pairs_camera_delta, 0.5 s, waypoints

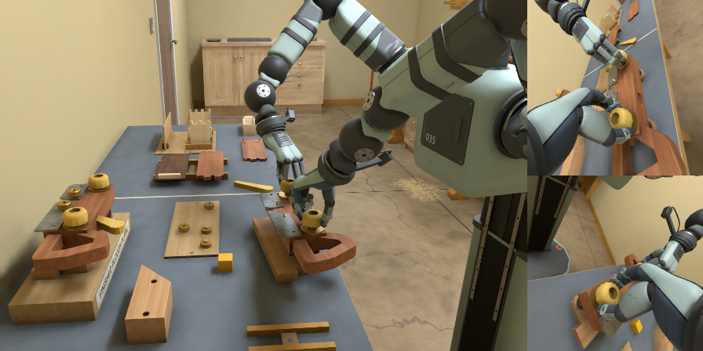R 55 19 988, -1 93 38, 55 32 -77, 33, tips 12 16 105, 20 62 106, 5 61 105, -9 35 48. L 93 78 845, 0 93 37, 71 26 -65, 33, tips 13 -17 104, 20 -61 105, 5 -62 105, -8 -34 49. Base. Camera 1357, 0 -93 -37

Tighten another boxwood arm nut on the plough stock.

R: position x=-1 y=-1 z=+1 rotation rx=-0.5 ry=+57.7 rz=+23.6 grip=-15 thumb thumb_x=+2 thumb_y=+17 thumb_z=-4 index index_x=-1 index_y=-8 index_z=-1 middle middle_x=+0 middle_y=-6 middle_z=-1 ring ring_x=+0 ring_y=+1 ring_z=-1 | L: position x=-1 y=+3 z=+0 rotation rx=-0.5 ry=+58.7 rz=+23.6 grip=-15 thumb thumb_x=-1 thumb_y=-16 thumb_z=-3 index index_x=-1 index_y=+7 index_z=-1 middle middle_x=-1 middle_y=+8 middle_z=-2 ring ring_x=-1 ring_y=-2 ring_z=-3 | base forward=+0 left=+0 turn_left=+0.0
